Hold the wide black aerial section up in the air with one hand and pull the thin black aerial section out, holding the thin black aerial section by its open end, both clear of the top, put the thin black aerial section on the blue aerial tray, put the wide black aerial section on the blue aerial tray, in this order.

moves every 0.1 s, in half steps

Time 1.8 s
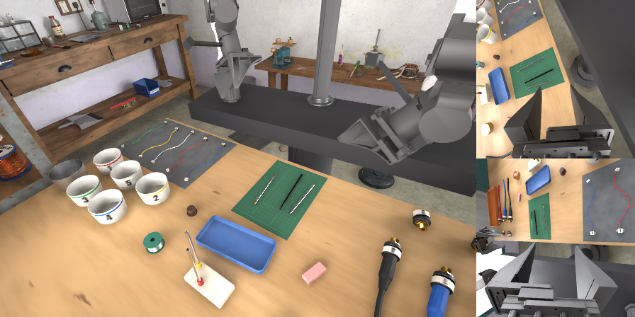C539 R489574410518577439446559560075 L552584364452580536578520559054

R484506472506510489500 L481528508473530486500
R485508471506510489500 L482526507473530486500
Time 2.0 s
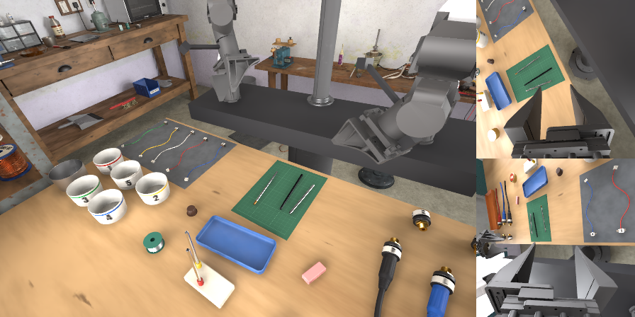C539 R487574408518578440450560563075 L550587365459585533584521550054

R485508471506510489500 L482526507473532486495
R485506471506510489500 L484526505473532489500
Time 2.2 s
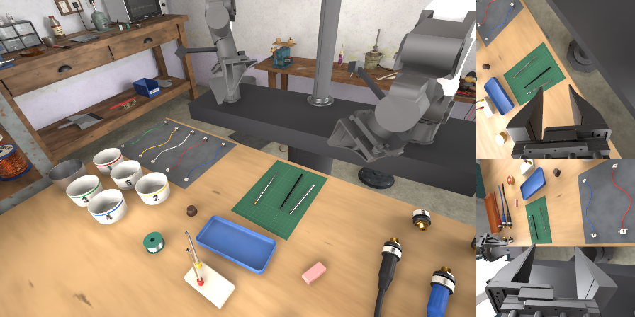C539 R485575405519579442454560566075 L549589365466589530590521539049

R485506471507510488500 L481526505472532491500
R485506471507510488500 L481526505471530492500
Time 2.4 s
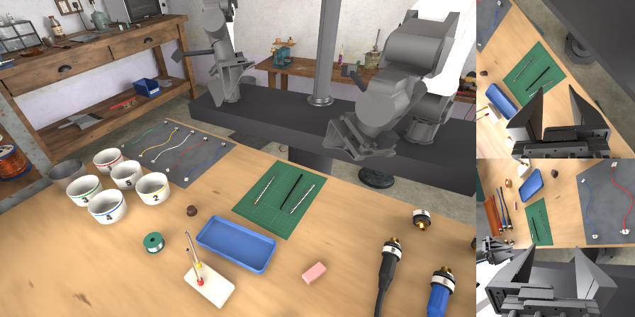C539 R484576403520580443459559569075 L547592366471592525594522528049

R486506472507512488500 L478528506469530494495
R486506472506512489500 L478528506469530494500
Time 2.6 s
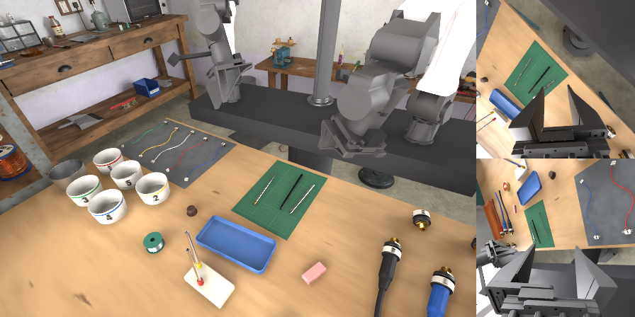C539 R482577400521581444463559572075 L545594367475595518596522517044

R485506473506512489500 L479526504469530494500
R485506473506510489500 L479524504469530494500
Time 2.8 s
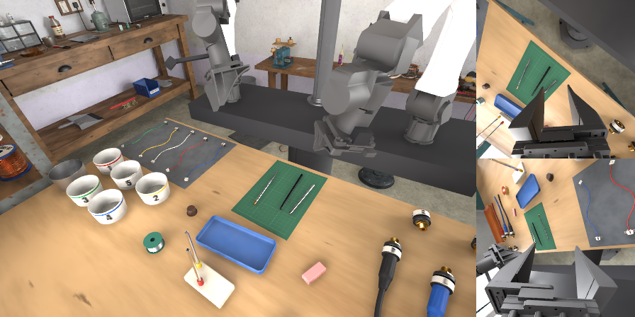C539 R481578398521581445467559574075 L544596367478597513597521508044

R487508475507510488500 L481524505469530494495
R488506476507512488500 L478524506469530494500
